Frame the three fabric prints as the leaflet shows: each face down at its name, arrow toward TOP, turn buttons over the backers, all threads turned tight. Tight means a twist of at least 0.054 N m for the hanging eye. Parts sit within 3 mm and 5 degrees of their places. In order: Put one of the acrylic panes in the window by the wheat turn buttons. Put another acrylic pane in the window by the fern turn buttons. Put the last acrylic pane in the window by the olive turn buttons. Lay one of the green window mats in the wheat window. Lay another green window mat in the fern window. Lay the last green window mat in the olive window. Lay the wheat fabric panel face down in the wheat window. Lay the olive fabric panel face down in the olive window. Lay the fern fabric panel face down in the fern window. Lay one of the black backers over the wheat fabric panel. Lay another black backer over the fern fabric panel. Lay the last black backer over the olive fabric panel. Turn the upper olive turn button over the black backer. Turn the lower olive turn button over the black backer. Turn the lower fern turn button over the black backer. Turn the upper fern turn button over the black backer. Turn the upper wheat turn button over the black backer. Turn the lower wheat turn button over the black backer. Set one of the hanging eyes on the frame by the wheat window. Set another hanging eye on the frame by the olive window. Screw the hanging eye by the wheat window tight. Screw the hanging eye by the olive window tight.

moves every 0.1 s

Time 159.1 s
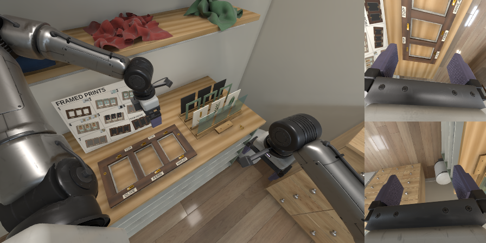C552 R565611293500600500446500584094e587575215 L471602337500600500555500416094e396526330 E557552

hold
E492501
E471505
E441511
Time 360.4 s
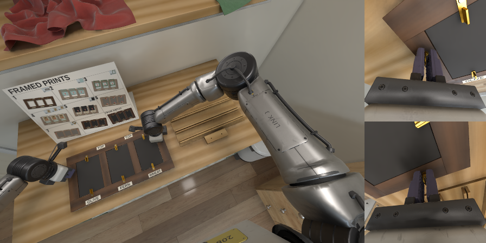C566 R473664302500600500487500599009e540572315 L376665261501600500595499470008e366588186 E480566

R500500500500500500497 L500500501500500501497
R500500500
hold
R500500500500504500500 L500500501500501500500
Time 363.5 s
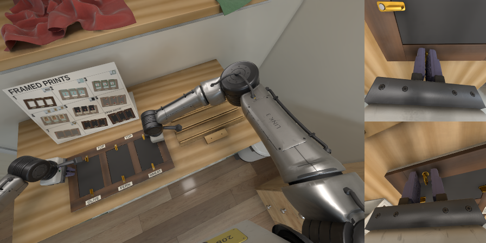C566 R473664302500600500527500404028e544580315 L376665261500600500520500402009e366588186 E480566

hold
hold
hold
hold
hold
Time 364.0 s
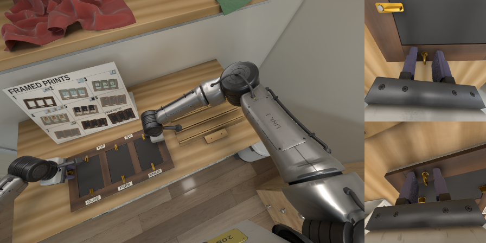C566 R473664302500600500527500404030e544580315 L376665261500600500519500402030e366588186 E480566

R500497500500500500520 L499497500500500500520
R500492500 L499491501
R503483500 L498483498
R509474499e509480505 L495475493
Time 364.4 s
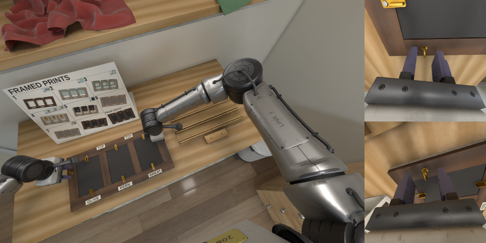C566 R474659302500600500527500404049e545578316 L375659260500600500519500402035e365586185 E480566

R518469497e519475507 L490470484
R529468495e531474508 L483468476
R537470494e538477507 L478469469
R540471493e540478505 L477471466
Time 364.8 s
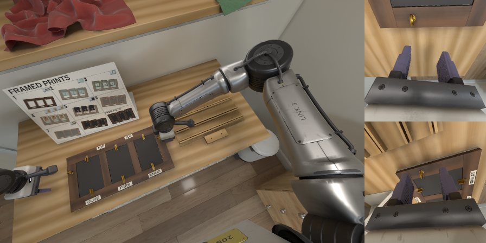C566 R487646300500600500527500404050e557567319 L368646249499600500519500402050e364576173 E480566

R534476494 L480476472
R524483496 L486483481
R514491498 L492491489
hold
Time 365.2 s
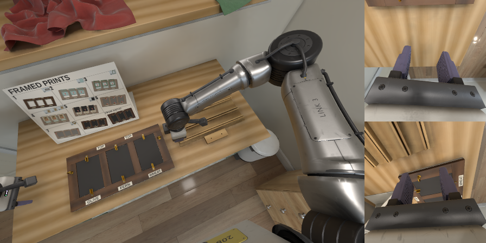C566 R496639298500600500527500404050e569562319 L362640242500600500519500402050e365569164 E480566

R501500500
hold
L500500500
hold
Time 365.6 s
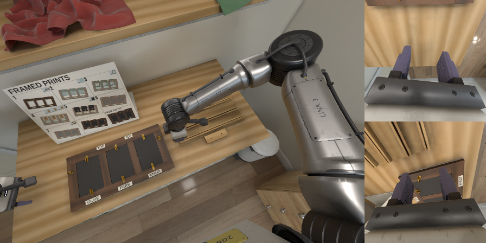C566 R496639298500600500527500404050e569562319 L362640242500600500519500402050e365569164 E480566

hold
hold
hold
hold
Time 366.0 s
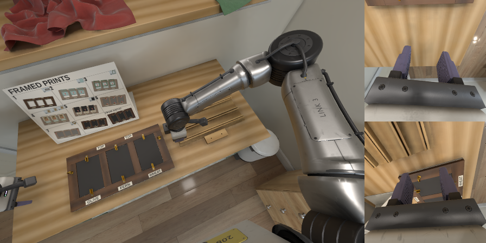C566 R496639298500600500527500404050e569562319 L362640242500600500519500402050e365569164 E480566

done
